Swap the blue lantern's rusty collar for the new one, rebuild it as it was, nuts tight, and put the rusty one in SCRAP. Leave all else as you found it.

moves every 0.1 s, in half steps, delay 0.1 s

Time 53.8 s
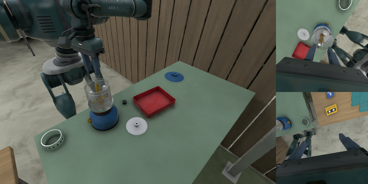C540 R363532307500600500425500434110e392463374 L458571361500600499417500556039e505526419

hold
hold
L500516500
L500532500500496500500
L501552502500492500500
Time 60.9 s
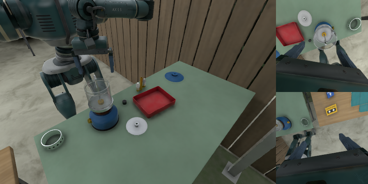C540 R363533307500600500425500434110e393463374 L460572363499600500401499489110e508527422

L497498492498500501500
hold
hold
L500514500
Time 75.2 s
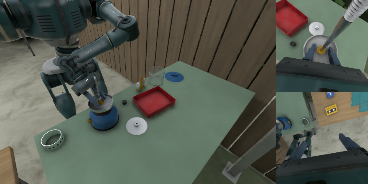C540 R363533307500600500425500434110e393463374 L460610360556574464446500416042e493542408

L495500496500606500500
L492500496500606500500e569438578
L490500497501602502500e548434567
L490500500501598502500e527430550
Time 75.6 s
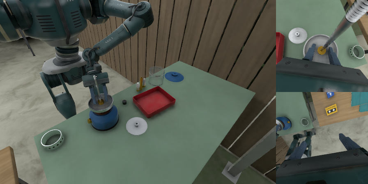C540 R363533307500600500425500434110e393463374 L459610359521574436405500468042e509531423

L491500502501598502500e509430528
L491500502501600502500e496436508
L492498503500602503500e480450483
L492498503500604503500e471472464
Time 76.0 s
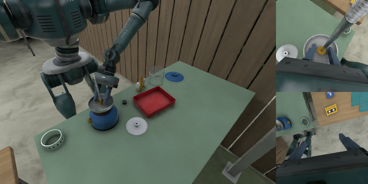C540 R363532307500600500425500434110e393463374 L457610359469574441412500548042e512517430

L492498506500606500500e470502457
L493500510502608499500e480540460
L494500509501594502500e487562467
L500502507503572500460e490566473
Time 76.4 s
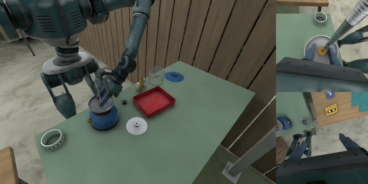C540 R363533307500600500425500434110e393463374 L456609359439574473461501592042e507517422

L500502507500544500460
L501500504500518500463
L500500500
L500500497500498500500
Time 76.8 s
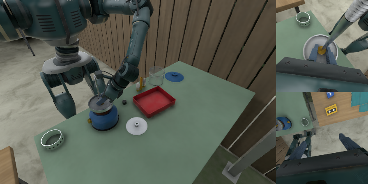C540 R363532307500600500425500434110e393463374 L456610361433574504506501600026e505525419

L500500497500482500500e518508521
L499500496500462500500
L500500493500438500500
L500500493500418500500
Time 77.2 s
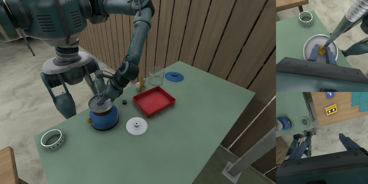C540 R363533307500600500425500434110e393463374 L456610361433574498498501600025e508526422

L501500492500408500500
L501500492501406502500
L502500493501406502500
L502500493501406502500
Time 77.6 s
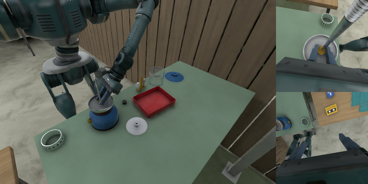C540 R363532307500600500425500434110e393463374 L457610359448574457436500577025e511517429

L504498495501406502500e464478459
L504498495498406501500e478520464
L505498496498406501500e495562474
L504500499501406502500e497586472
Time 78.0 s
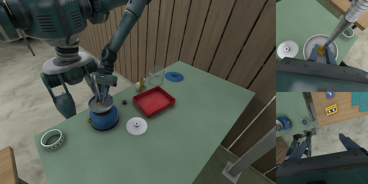C540 R363533307500600500425500434110e393463374 L458610359488574434402500518025e505512422

L506500501501408502500
L504500502501408502500e453562445
L504500502500406500500e440550440
L504500502498406501500
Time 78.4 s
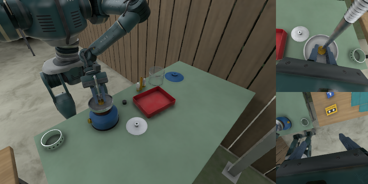C540 R363532307500600500425500434110e393463374 L460610359533574442413500451025e500528413

L504500505498406501500e438540454
L501500504500408500500
L501500504500420500500e452532473
L500500503498438501500
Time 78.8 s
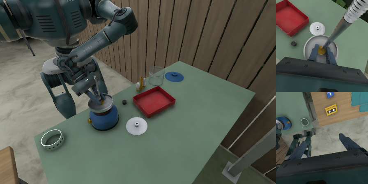C540 R363533307500600500425500434110e393463374 L461610360562575476464500407025e487537403

L498500501500462500500
L497500500500484500500
L497500500
hold
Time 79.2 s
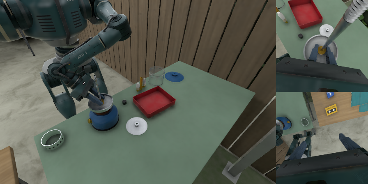C540 R363532307500600500425500434110e393463374 L461610361567574497495500400025e482541401

L497500500498502501517
hold
hold
L502500499500500500500
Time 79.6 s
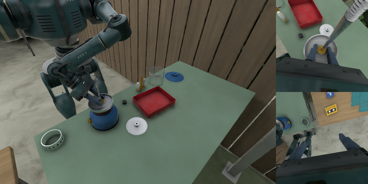C540 R363533307500600500425500434110e393463374 L460610361566575496494500400036e482541401

hold
L500500497500516500500
L499500498500542500500
L499500496500570500500e539462518
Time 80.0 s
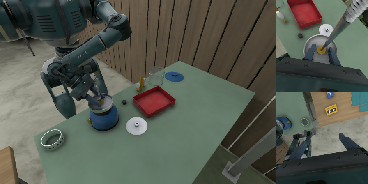C540 R363533307500600500425500434110e393463374 L460610361566575494491500400042e483541401

L498500494500590500500
L498500494500602500500e561444537
L495500496500604500500
L495500496500604500500e569440561
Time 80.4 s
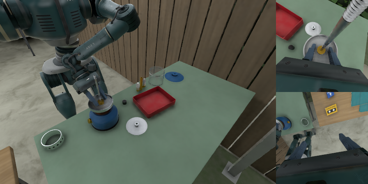C540 R363533307500600500425500434110e393463374 L460610359551574456435500424042e493532407

L490500497501604502500e576470581
L490500497501606502500e577476592
L492500499498606501500e553466577
L494500499498606501500
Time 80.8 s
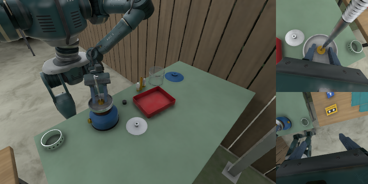C540 R363533307500600500425500434110e393463374 L458610359506575434400500490042e508524423

L493500500500602500500
L494498502500602500500
L492498506501604502500
L492498506501606502500e478508464
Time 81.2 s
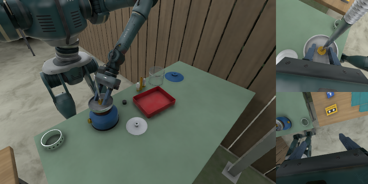C540 R363532307500600500425500434110e393463374 L457609359459574446421501562042e510514429

L492498506501606502500e484546462
L497502510503594500500e491566472
L500502510502574499477e492568476
L500502507500546500500e491546482
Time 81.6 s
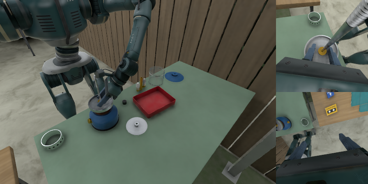C540 R363533307500600500425500434110e393463374 L456609360434574489484501599042e507521422

L500500503500520500500
hold
hold
L499498498500486500500
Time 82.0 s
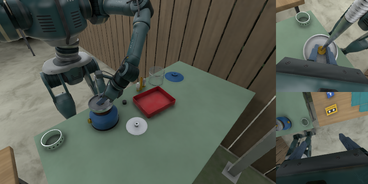C540 R363532307500600500425500434110e393463374 L456610361433574504506501600025e506527419

L499498496500466500493
L498500494500440500500
L500500493500420500504
L500500493500410500500
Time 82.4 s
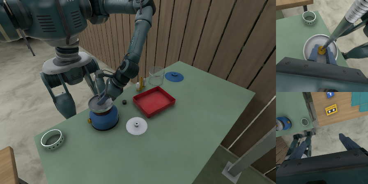C540 R363532307500600500425500434110e393463374 L456609360434574488482500598025e509524424

L500500493500408500500
L500500493501406502500
L502500493501406502500
L502498493501408502500
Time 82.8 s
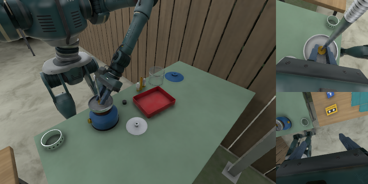C540 R363532307500600500425500434110e393463374 L457609359456574449424500565025e510514428

L504498495500408503500e473512460
L504498495498408501500e494556472
L505500496500406500500e502596476
L504500499501406502500
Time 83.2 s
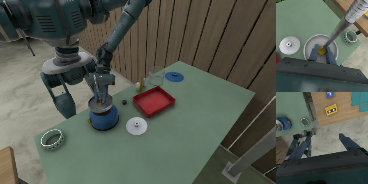C540 R363533307500600500425500434110e393463374 L458610359493574433401500511025e505515420

L506500501500406503500
L504500502498408501500e446558445
L504500502498408501500e437550447
L502500503498406501500e435536451
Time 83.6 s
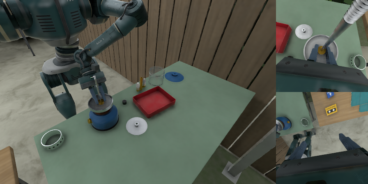C540 R363533307500600500425500434110e393463374 L460610359541575448421500438025e498531411

L502500503500406500500
L501500504500418500500
L500500503498436501500e465530484
L500500503498458501500
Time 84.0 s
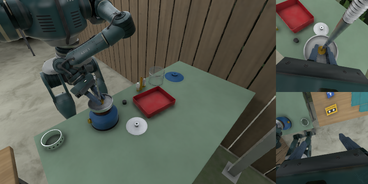C540 R363533307500600500425500434110e393463374 L460610360564575480470501405025e485540403

hold
hold
L499500498500500500517
hold
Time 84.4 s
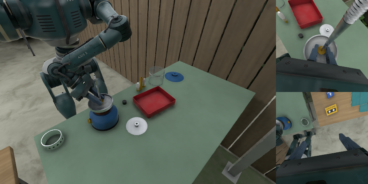C540 R363533307500600500425500434110e393463374 L460610361566575497495500400025e482542401

hold
hold
hold
L500500500500516500500
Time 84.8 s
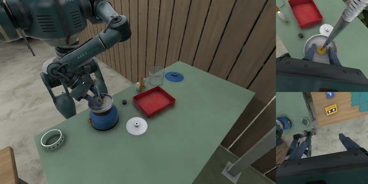C540 R363533307500600500425500434110e393463374 L460610361566575497495501400042e482542401

L499500498500538500500
L499498496498566501500e538462517
L500500493498588501500
L498500494500602500500e562442539
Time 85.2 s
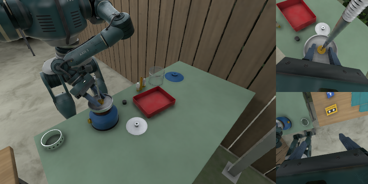C540 R363533307500600500425500434110e393463374 L460610360563575479469500405042e486538403

L495500496500606500500
L493500498500606500500e569440561
L493502498500604500500e571456574
L490500497501604502500e577478592
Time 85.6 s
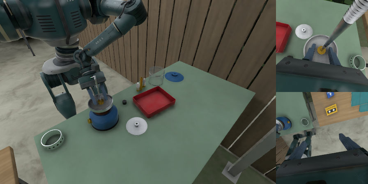C540 R363532307500600500425500434110e393463374 L459610359532574441412500453042e500527413

L492500499501606502500e563472587
L493500500498606501500
L493500500498604501500
L491500502500602500500
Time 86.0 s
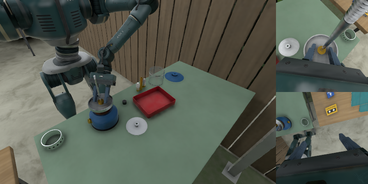C540 R363532307500600500425500434110e393462374 L458609359482574435404500527042e512520429

L492498503500604500500
L492498506501606502500e473498460
L493498508501608502500e482538463
L496500511503596500500e490562470
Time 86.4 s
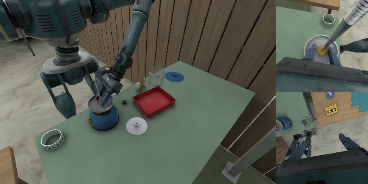C540 R363533307500600500425500434110e393463374 L457609359443574465449502586042e508513425

L499500508503578500500e491568474
L501500504501550502477
L500502503500522500500e496526491
hold
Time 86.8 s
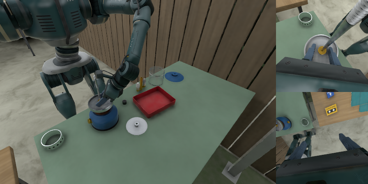C540 R363532307500600500425500434110e393463374 L456609360433574502503501600039e505525419

hold
hold
hold
L499500498500488500493
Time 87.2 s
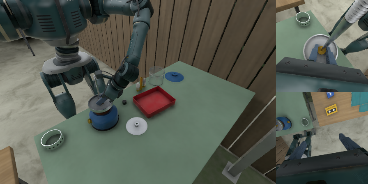C540 R363532307500600500425500434110e393463374 L456609361433574504506500600025e506526419

L499500496500468500500e525500534
L499500496500444500500
L500500493500422500500
L500500493500410500504
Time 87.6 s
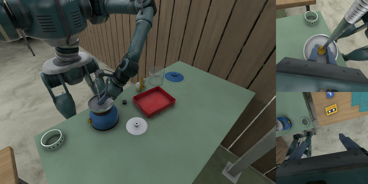C540 R363532307500600500425500434110e393463374 L456609360435574484477500597025e510526425

L501500492500406500500
L500498493501406502500
L502498493501406502500
L502498493501408502500e458468454
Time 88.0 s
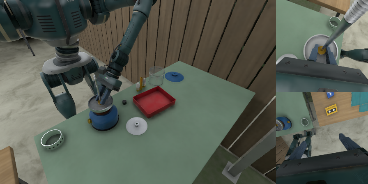C540 R363532307500600500425500434110e393463374 L457609359460574446420500560025e510514429

L504498495498408501500e473508460
L505498496498408501500e494548472
L506500498500406500500e488570464
L507500500501406502500
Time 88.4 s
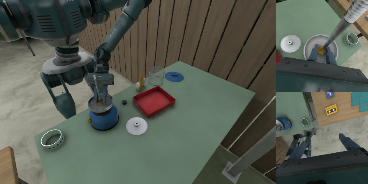C540 R363532307500600500425500434110e393463374 L458609359503574433400500496025e504514420

L506500501501406502500e452554443
L506500501500406500500
L505500504500406500500e441550449
L505500504500406500500
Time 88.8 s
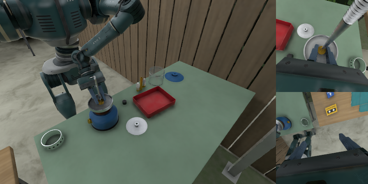C540 R363533307500600500425500434110e393463374 L460610359540575447420500439025e495526409

L504500505499408498500e446548465
L502500503499418498500
L501500504500434500500
L500500503500456500500
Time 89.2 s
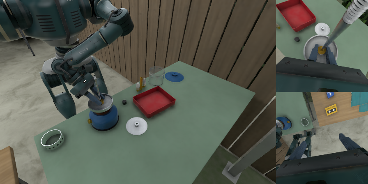C540 R363533307500600500425500434110e393463374 L460610361565575488481500402025e484536402

hold
hold
L500500500500500500500
hold
L500500500500500500517
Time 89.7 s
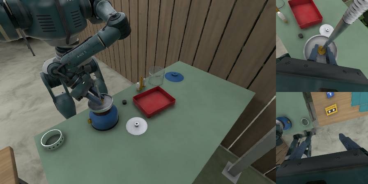C540 R363533307500600500425500434110e393463374 L460610361566575497494500400025e482540401

hold
hold
hold
L499500498500512500500
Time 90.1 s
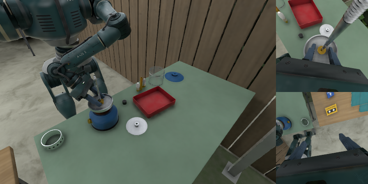C540 R363533307500600500425500434110e393463374 L460610361566575497494500400042e482540401

L500498497500536500500e518476507
L499498496498562501500
L498500494498586501500e545450523
L496502495500600500500
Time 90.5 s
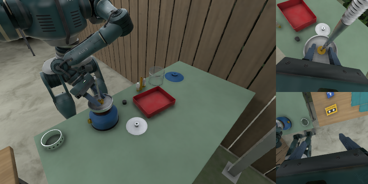C540 R363532307500600500425500434110e393462374 L460609360565575485477500403042e485536402

L496500495500606500500e563440547
L494500495500606500500
L493500498500606500500
L492500499501604502500
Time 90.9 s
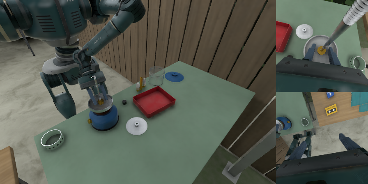C540 R363532307500600500425500434110e393463374 L460609359538574445418500443042e498524411

L492500499501606502500
L492500499500606500500e537462559
L492500499498606501500
L491500502500606503500
